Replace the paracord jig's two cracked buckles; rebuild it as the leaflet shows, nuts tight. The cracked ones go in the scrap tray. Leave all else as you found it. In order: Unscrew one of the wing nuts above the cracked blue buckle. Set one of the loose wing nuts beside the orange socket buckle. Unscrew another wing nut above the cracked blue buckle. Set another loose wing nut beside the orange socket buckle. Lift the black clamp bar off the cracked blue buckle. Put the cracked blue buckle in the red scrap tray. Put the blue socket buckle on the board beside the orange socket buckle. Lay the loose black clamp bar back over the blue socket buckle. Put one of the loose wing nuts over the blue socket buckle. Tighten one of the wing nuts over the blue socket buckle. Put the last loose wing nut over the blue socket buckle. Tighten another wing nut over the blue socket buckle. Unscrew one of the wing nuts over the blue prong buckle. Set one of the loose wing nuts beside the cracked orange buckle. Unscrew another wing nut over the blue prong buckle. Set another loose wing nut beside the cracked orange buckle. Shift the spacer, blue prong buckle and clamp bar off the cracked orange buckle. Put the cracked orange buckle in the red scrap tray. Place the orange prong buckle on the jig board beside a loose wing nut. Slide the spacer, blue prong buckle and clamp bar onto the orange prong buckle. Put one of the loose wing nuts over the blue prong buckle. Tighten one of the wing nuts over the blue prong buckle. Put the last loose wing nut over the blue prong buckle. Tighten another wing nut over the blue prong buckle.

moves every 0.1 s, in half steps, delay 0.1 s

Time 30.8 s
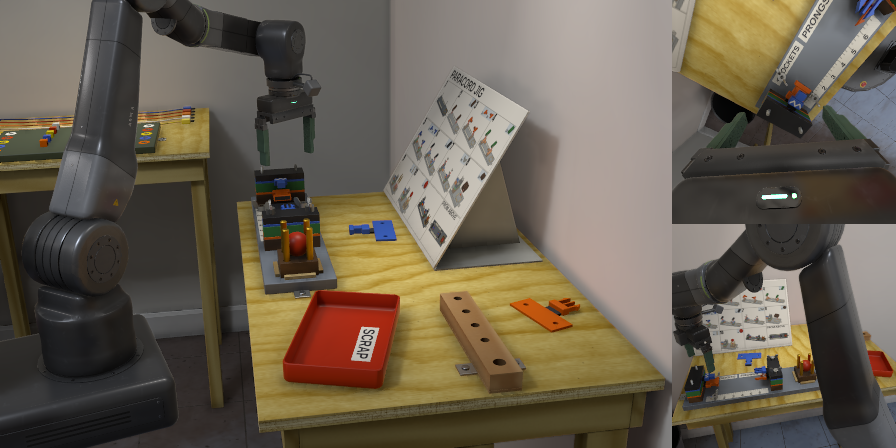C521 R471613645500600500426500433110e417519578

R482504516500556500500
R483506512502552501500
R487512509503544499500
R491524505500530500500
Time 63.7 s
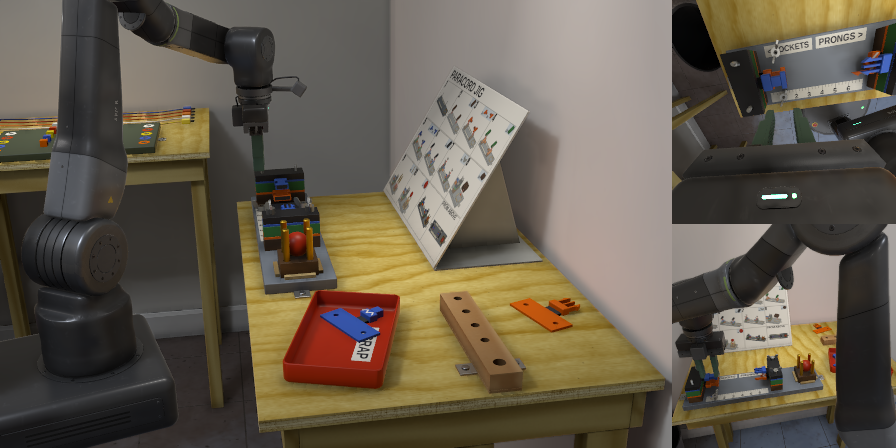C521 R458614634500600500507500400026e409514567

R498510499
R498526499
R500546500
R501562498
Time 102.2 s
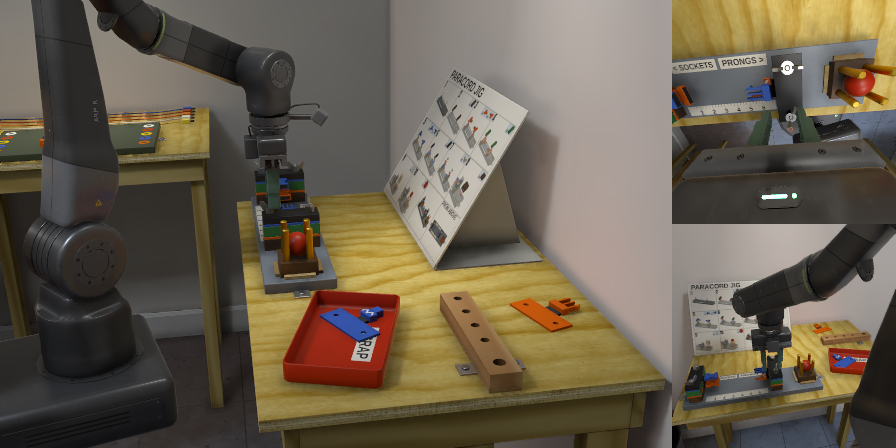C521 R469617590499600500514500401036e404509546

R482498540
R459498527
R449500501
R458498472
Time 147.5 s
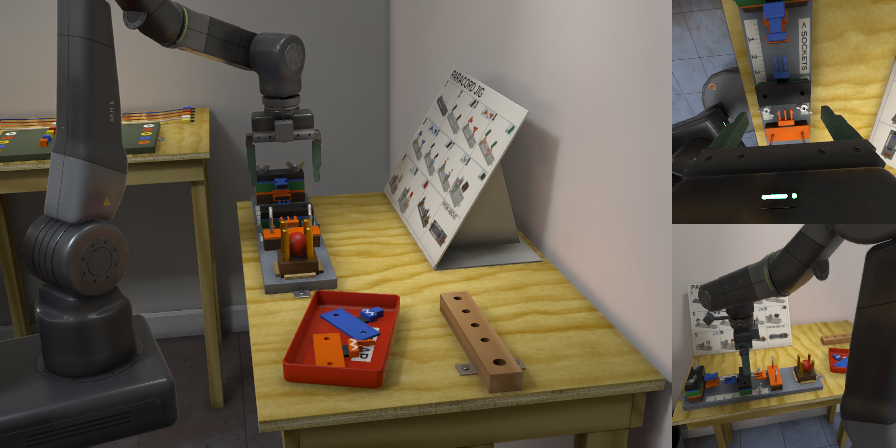C521 R472615611500600499599500514105e410511556

R499544506
R499536502
R499522497
R499506497
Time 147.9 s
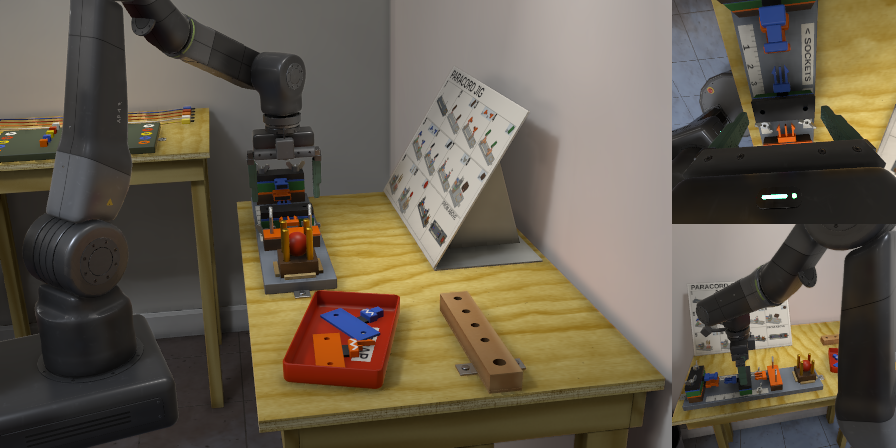C521 R472624613500600499599500514105e414513562

hold
hold
R499510497
R499526497
R499538497
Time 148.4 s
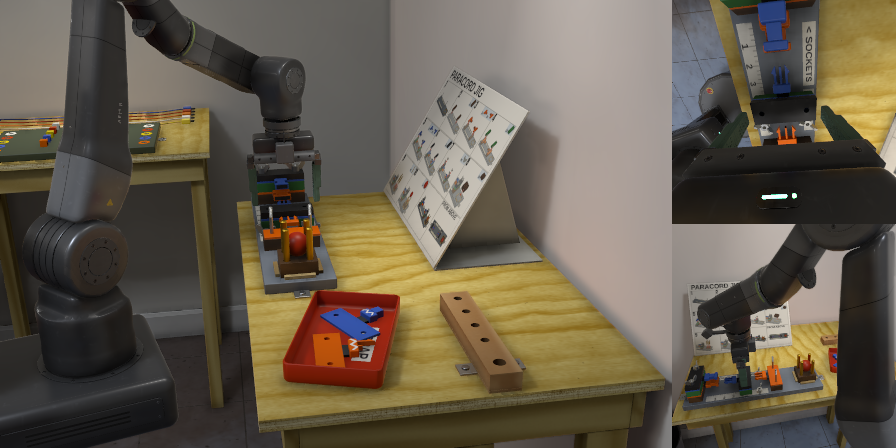C521 R472626612500600500599500514105e414513563

R500544500
R500540500
R498530499
R499514497
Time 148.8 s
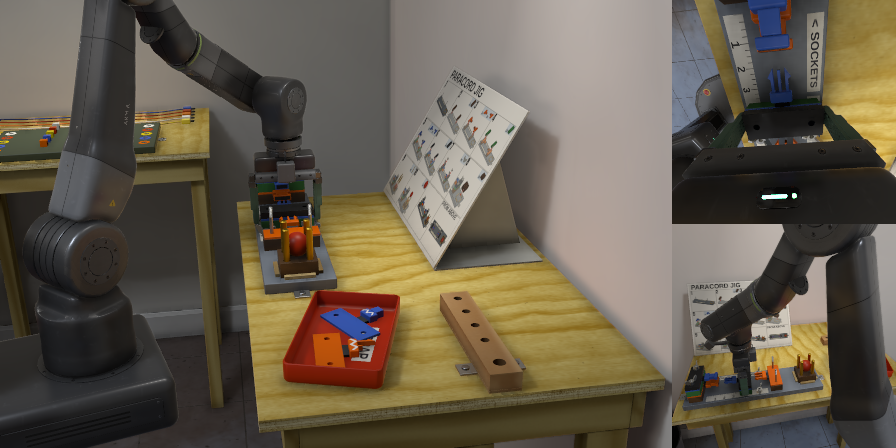C521 R472635612500600499599500514105e418515567

hold
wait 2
R498500499500500500460
R498500499500500500460
R500500500500500500460
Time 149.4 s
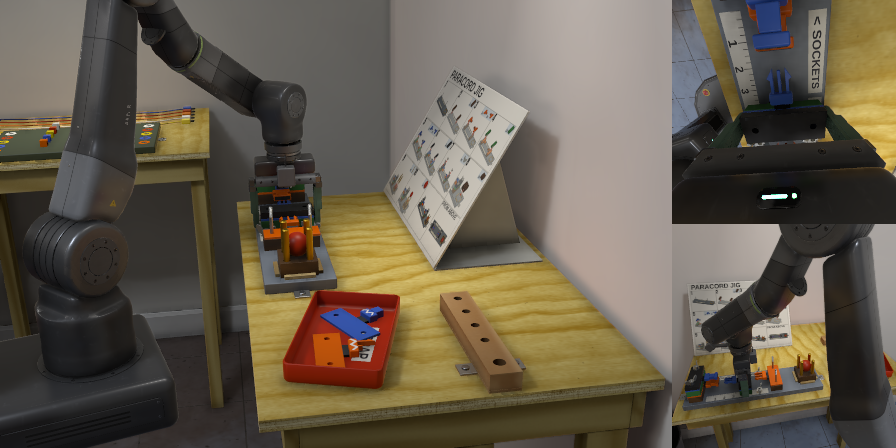C521 R472636612500600500599500514105e419516568

R501498498500500500460
R499498497500500500490
R499498497500500500490
R498498499500500500490
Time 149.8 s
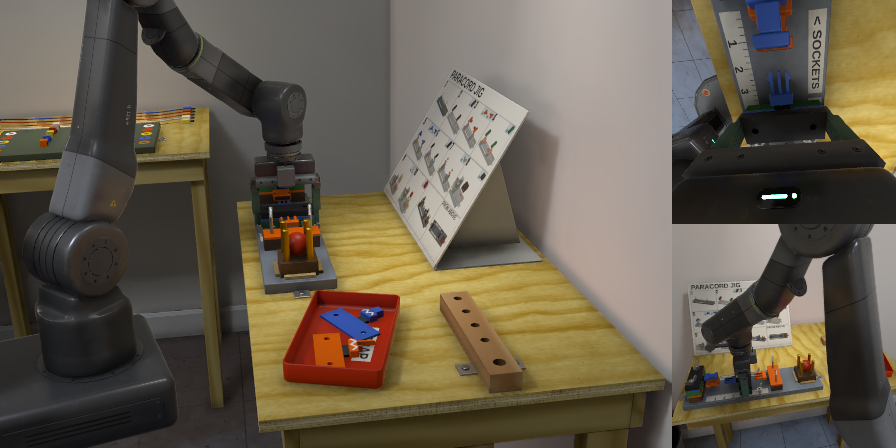C521 R472636612500600499599500514099e419516568

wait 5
R501484498
R501468498
R499446497
R499430497
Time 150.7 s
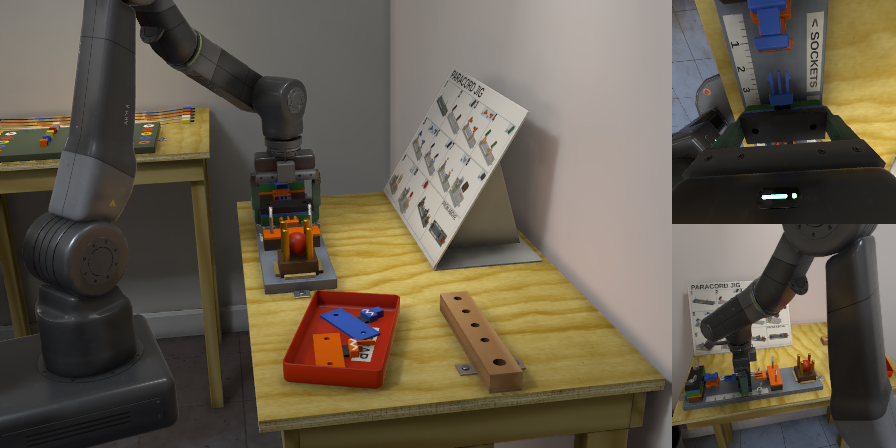C521 R472633612500600499599500514099e417515567

R499426497
R499430493
R501442478
R506456459
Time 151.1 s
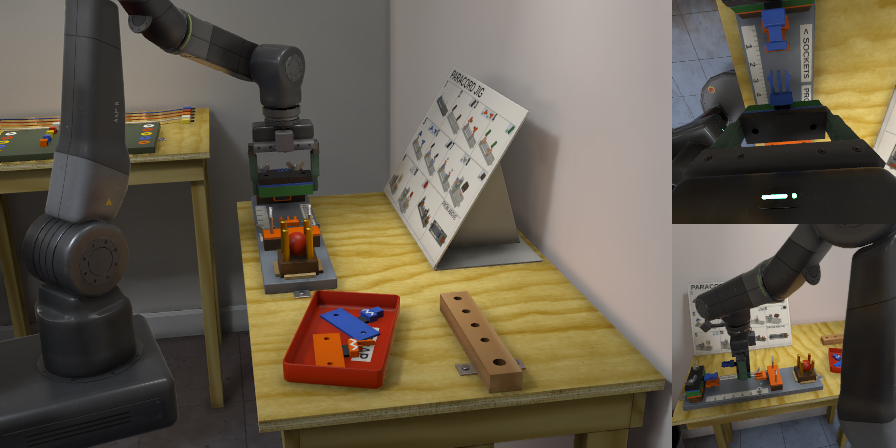C521 R472618612500600500599500514099e412512559

R509472432
R512488411
R511502413
R509514432
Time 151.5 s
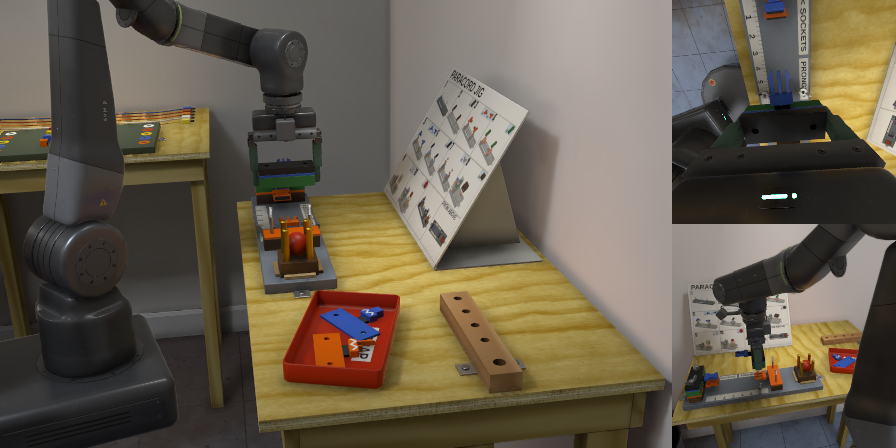C521 R474611598500600500599500514099e407510550

R505520460
R501520483
R500514496
hold
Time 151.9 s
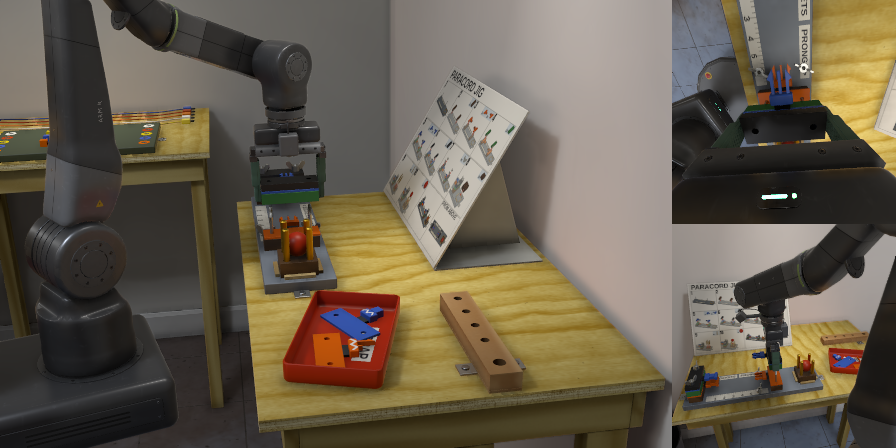C521 R475615588500600500599500514099e407510547

hold
hold
R498500499
R499504497500498500500
R501508498
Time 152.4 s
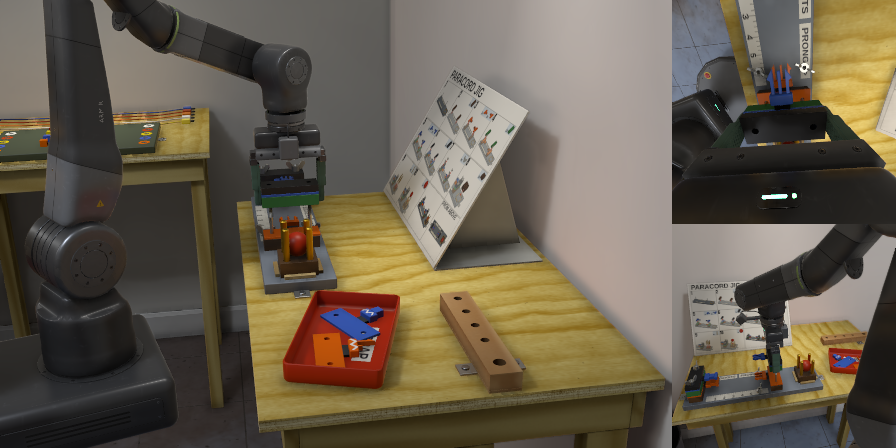C521 R475616588500600499599500514099e407510548

R500510500
R498518499
R498524499
R500522500
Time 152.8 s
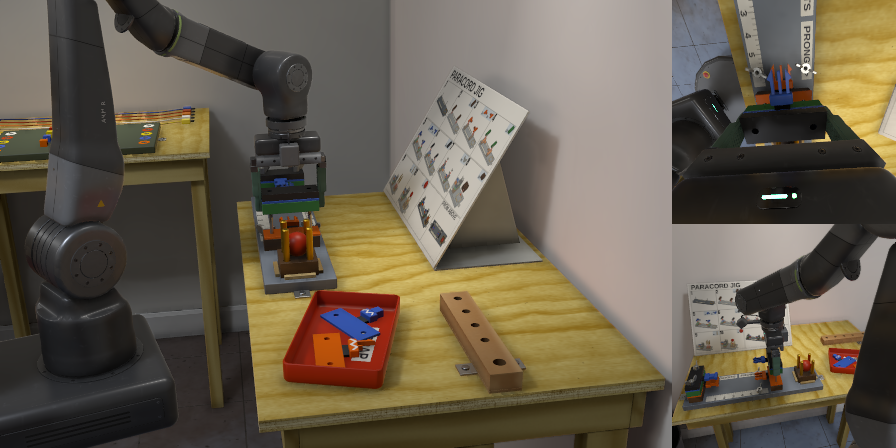C521 R475620588500600499599500515099e408510549

R500514500
R499510497
R499510497
hold
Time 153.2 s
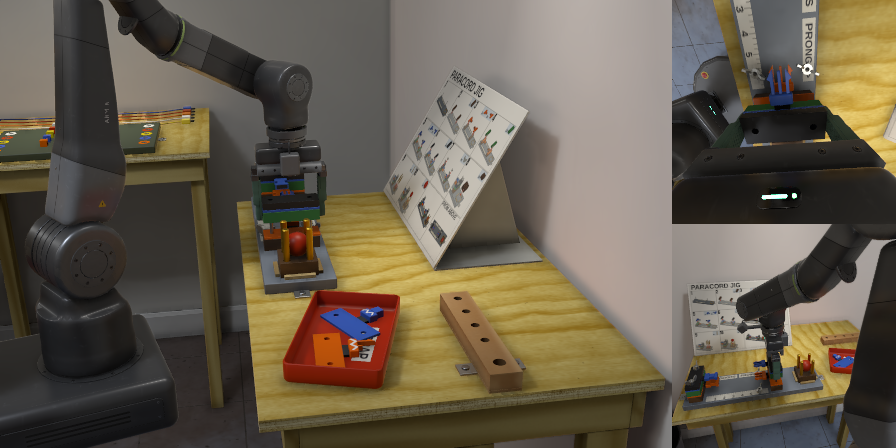C521 R475623588500600499599500515099e410510551

hold
hold
R498510499
R498522499
R500524500
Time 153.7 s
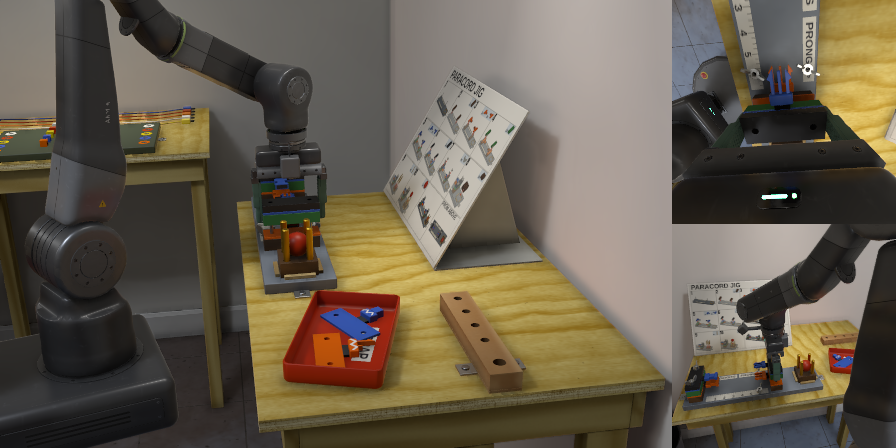C521 R475625588500600499599500515099e411511551

R500518500
R498512499
R498506499501500498511
hold
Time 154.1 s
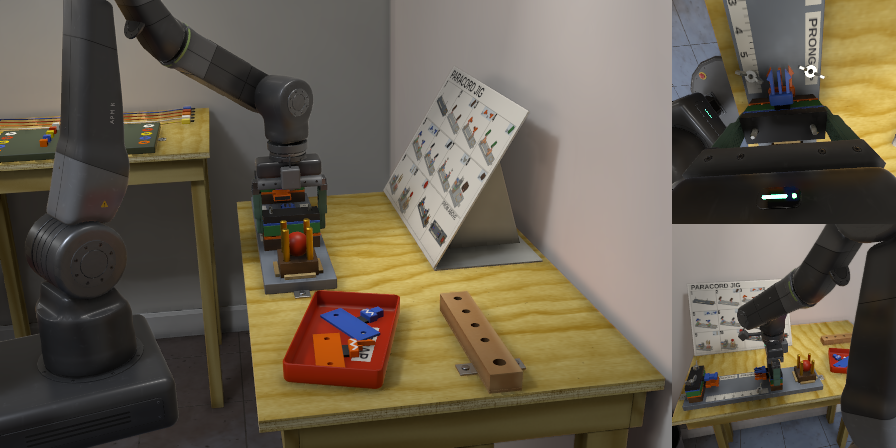C521 R475629588500600499599500515099e413511554

hold
hold
hold
hold
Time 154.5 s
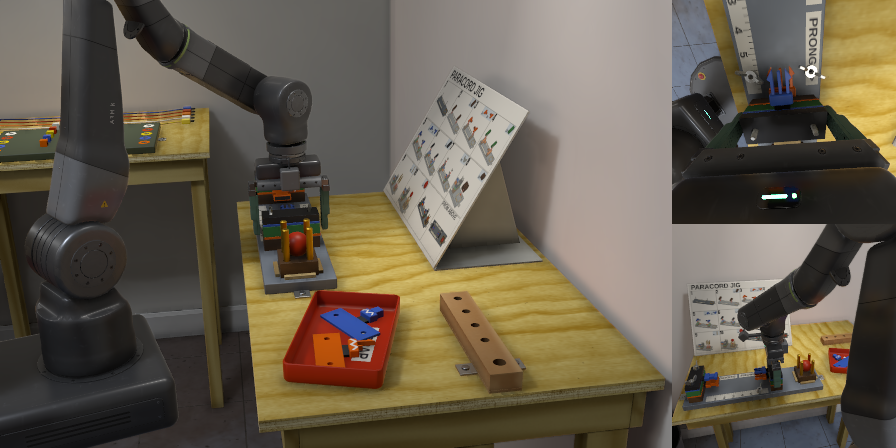C521 R475630588500600500599500515110e413511553

R500484500
R500466500
R499446497
R498434499500502500460
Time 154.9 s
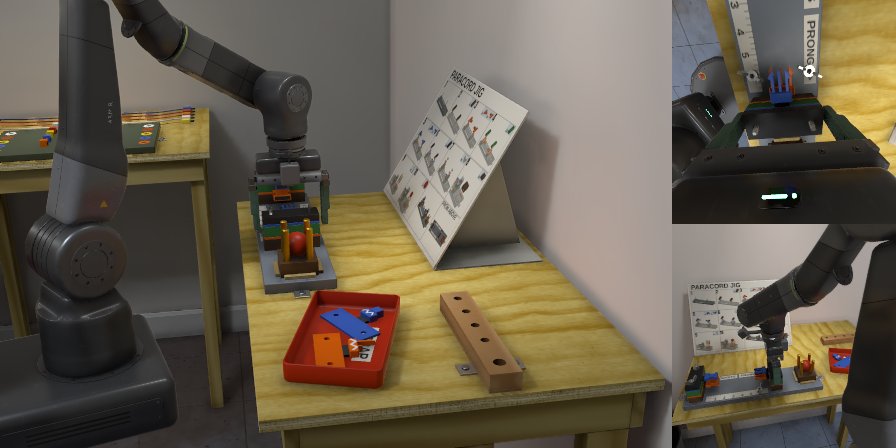C521 R475626588501600500599499515110e411511552

R497442503502516501460
R493460506502534501460
R486476511499552502500
R481486518499564502460
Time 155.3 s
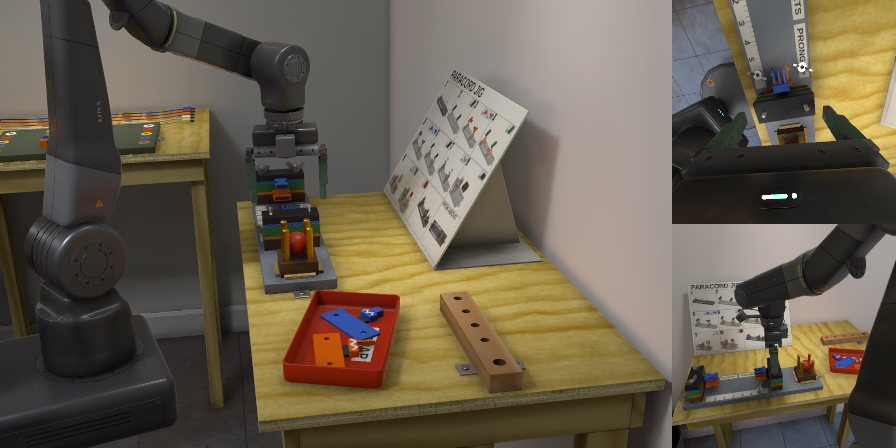C521 R474614589500600500600500502107e406510547

R479494521500576500460
R477496522500584500460
R475498521500590500500
R477500522500592500500
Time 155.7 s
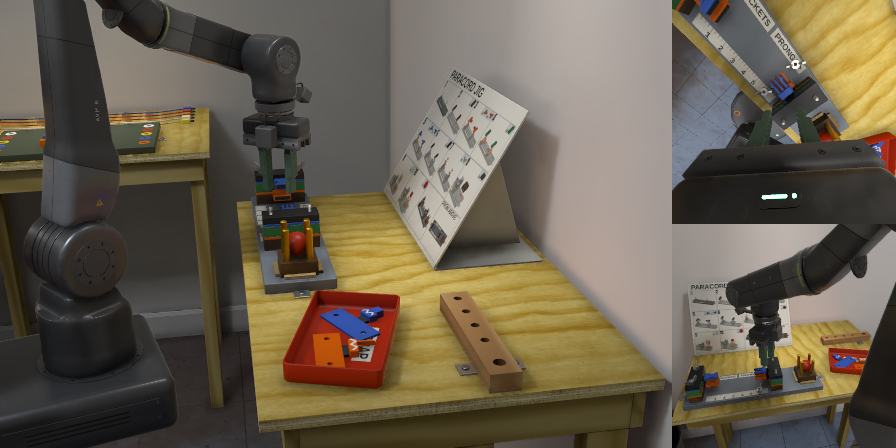C521 R470612593500600500586500448026e404509546

R477502520502586501500
R477504520502578501500
R481506518500570500500
R485510513500560500500
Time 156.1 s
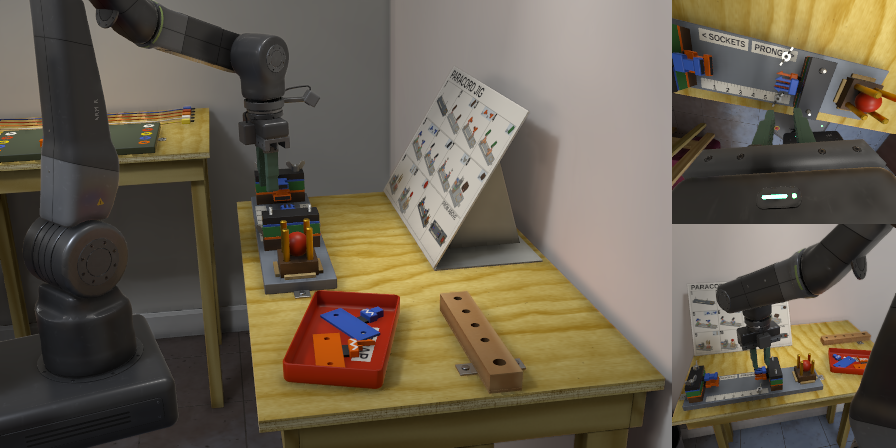C521 R465613598500600500536500407026e403509546

R490508507500536500500
R497502501
hold
hold
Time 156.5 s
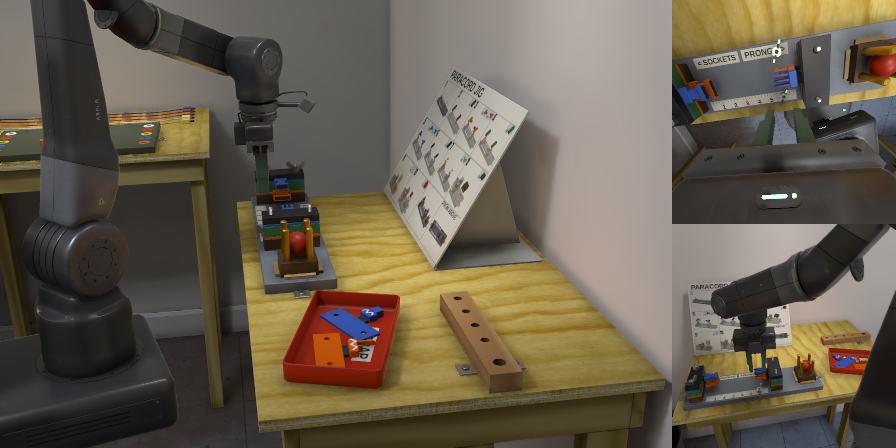C521 R463614600500600499508499400026e403509547

R499512497
R499526497
R500546500
R500562500
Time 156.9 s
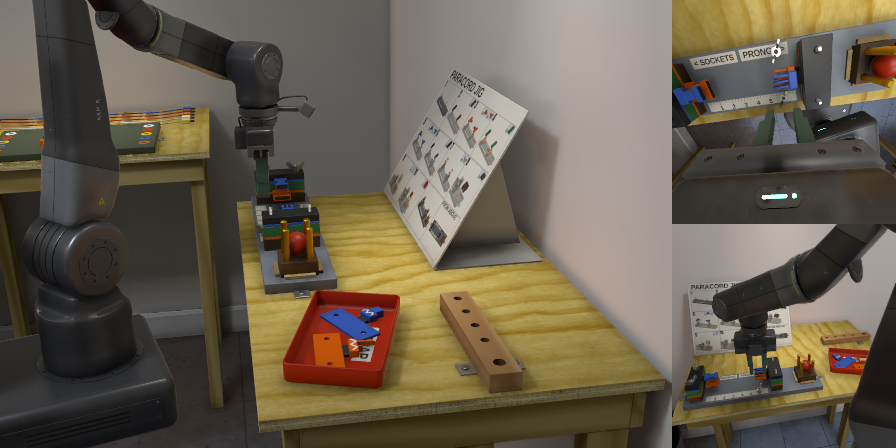C521 R463617600500600499508499400026e404510548

R500570500
R500566500
R501550498
R499532497
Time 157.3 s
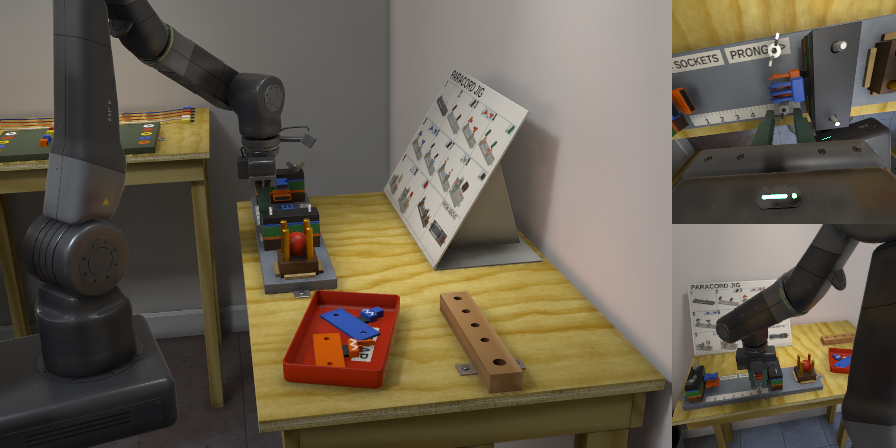C521 R463632600500600499509499400026e410511556

R498514499
hold
hold
R501498498500500500473
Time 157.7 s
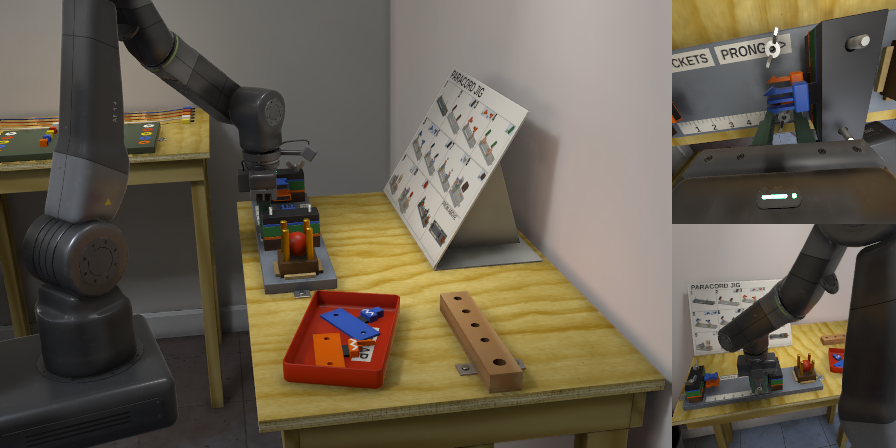C521 R463636600500600499509499400026e412512559

hold
hold
hold
hold
hold
